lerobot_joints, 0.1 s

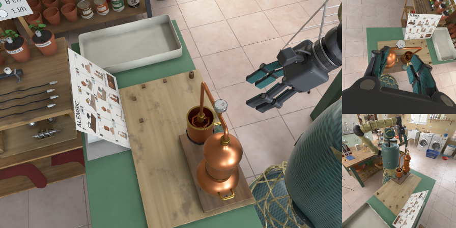R joints 145 10 111 104 116 88 73, 327 249 1366, 50 34 -80, 56 -83 0, 56. Torso joints 470. Camera 197 649 1903, 39 -36 -85, -75 -66 -6
{"j1.pos": 145.3, "j2.pos": 9.9, "j3.pos": 111.4, "j4.pos": 103.5, "j5.pos": 115.5, "j6.pos": 87.8, "j7.pos": 73.4, "grip.pos": 50, "t1.pos": 470.3}

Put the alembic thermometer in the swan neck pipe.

{"j1.pos": 146.9, "j2.pos": 11.6, "j3.pos": 113.4, "j4.pos": 106.0, "j5.pos": 118.4, "j6.pos": 88.9, "j7.pos": 75.6, "grip.pos": 50, "t1.pos": 470.5}
